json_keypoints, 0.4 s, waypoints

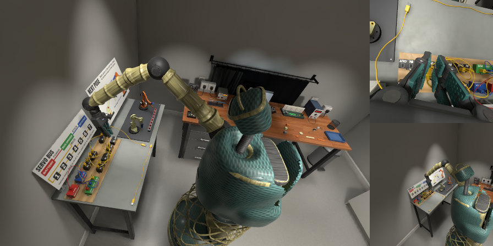R 789 -283 183, -34 14 -93, 27 96 5, 13. Base. Camera 400 503 1140, -10 -71 -70, -99 -1 15
{"arm": {"points": [829.5, -300.0, 294.3, 784.1, -298.6, 182.0, 793.0, -266.7, 183.7]}, "base": [0.0, 0.0, 0.000]}

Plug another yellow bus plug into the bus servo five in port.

{"arm": {"points": [828.0, -310.3, 301.3, 819.1, -301.9, 181.5, 833.9, -288.4, 183.0]}, "base": [0.0, 0.0, -0.001]}
